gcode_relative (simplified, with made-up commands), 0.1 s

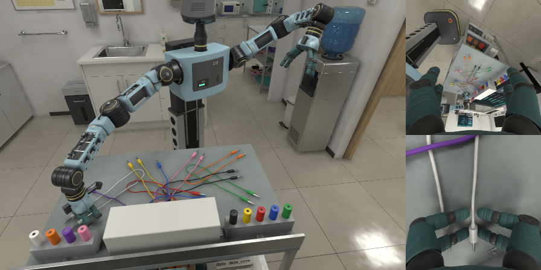R 317 -724 -8, 0 0 -100, 95 32 0, 9, tips 19 -12 109, 19 13 108, -19 13 108, -19 -14 108. L 452 227 406, -1 -41 -91, 100 -3 0, 112, tips 19 66 131, 19 -66 131, -19 -66 131, -19 66 131. Base. Camera 991 -684 734, -66 49 -57, 60 80 -1

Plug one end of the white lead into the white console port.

T1 G91 G1 X0.0 Y0.0 Z0.0 A0.0 B0.0 C0.0 S1.7
